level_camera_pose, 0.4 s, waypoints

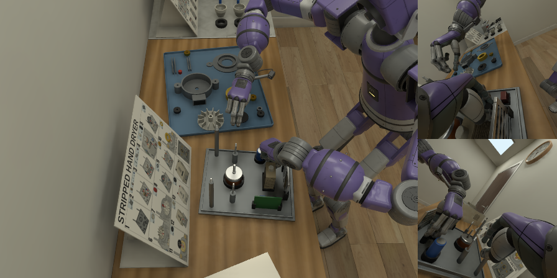R 79 895 798, -19 82 -54, -27 -57 -77, 12, tips 15 34 125, 24 60 125, 7 60 126, -10 40 66. L 195 975 691, 4 100 4, 43 2 -90, 9, tips 15 -34 124, 24 -58 125, 6 -57 124, -10 -43 56. Base. Camera 1027, -1 78 63, 100 1 0
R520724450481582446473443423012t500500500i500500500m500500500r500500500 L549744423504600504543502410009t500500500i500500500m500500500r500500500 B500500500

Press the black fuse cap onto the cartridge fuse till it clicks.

Rt501501499 L549745423503600503542501409000t501485495i498510497m499507497r500501500
